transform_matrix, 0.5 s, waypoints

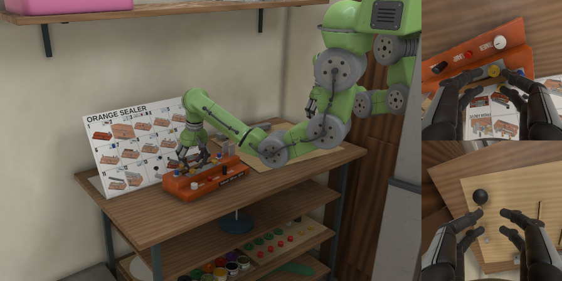R 421 -359 135, 0 0 -100, 43 90 0, 28, tips 18 -22 146, 18 22 146, -18 22 147, -18 -22 147. L 559 277 101, 18 -9 -98, 44 90 0, 31, tips 18 24 146, 18 -23 147, -18 -23 147, -18 23 147. Base. Camera -373 1157 716, 64 -67 -38, -73 -69 -1
right matrix: -0.904 0.427 -0.003 0.421 0.427 0.904 0.002 -0.359 0.003 0.000 -1.000 0.135; gripper: 0.028; thumb: 0.018 -0.022 0.146; index: 0.018 0.022 0.146; middle: -0.018 0.022 0.147; ring: -0.018 -0.022 0.147
left matrix: -0.877 0.444 0.182 0.559 0.434 0.896 -0.094 0.277 -0.205 -0.003 -0.979 0.101; gripper: 0.031; thumb: 0.018 0.024 0.146; index: 0.018 -0.023 0.147; middle: -0.018 -0.023 0.147; ring: -0.018 0.023 0.147
base: 0.000 0.000 0.000

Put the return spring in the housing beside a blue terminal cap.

right matrix: -0.983 0.184 0.001 0.481 0.184 0.983 0.002 -0.393 -0.001 0.002 -1.000 0.118; gripper: 0.013; thumb: 0.018 -0.020 0.147; index: 0.018 0.020 0.147; middle: -0.018 0.020 0.147; ring: -0.018 -0.020 0.147
left matrix: -0.975 0.223 -0.001 0.526 0.223 0.975 -0.002 0.297 0.000 -0.002 -1.000 0.137; gripper: 0.029; thumb: 0.018 0.023 0.147; index: 0.018 -0.022 0.146; middle: -0.018 -0.022 0.147; ring: -0.018 0.022 0.147
